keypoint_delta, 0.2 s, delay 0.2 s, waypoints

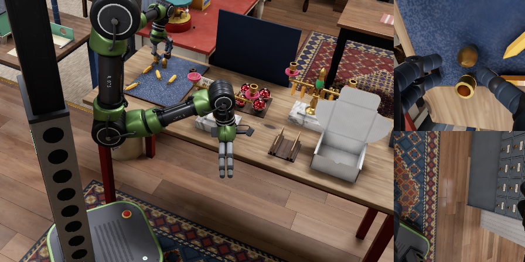R 148 961 921, 10 77 -63, -20 -60 -77, 126, tips 0 -75 146, 12 74 147, -12 74 147. L -103 1125 1848, 21 95 22, -66 30 -69, 38, tips 0 28 146, 12 -27 146, -12 -27 146. Base. Camera 1221, 3 66 75, 100 -5 0

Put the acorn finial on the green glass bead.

R499500498501500503503501501t500500500i500500500m500500500 L502512499502499503497502497t500500500i500500500m500499500 B500500500
